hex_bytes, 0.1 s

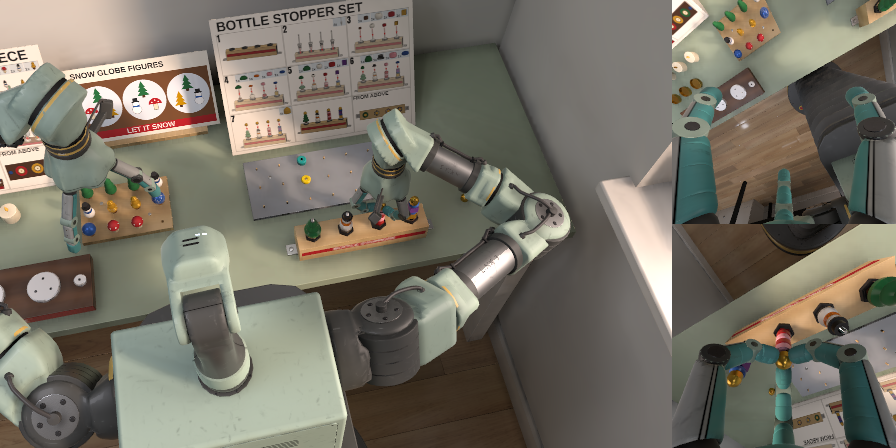R 125 1200 681, 0 100 0, -71 0 71, 13, tips 0 -15 132, 13 7 132, -12 6 132. L -332 940 540, 0 100 0, 98 0 22, 142, tips 0 82 147, 71 -41 147, -71 -41 147. Base. Camera 1315, 3 88 47, 100 -3 0

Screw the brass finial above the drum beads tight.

8027FC8058008027A8FFF8007D981382D81381A7D981A81A800800800800800800000800800800800800800800800800800800800
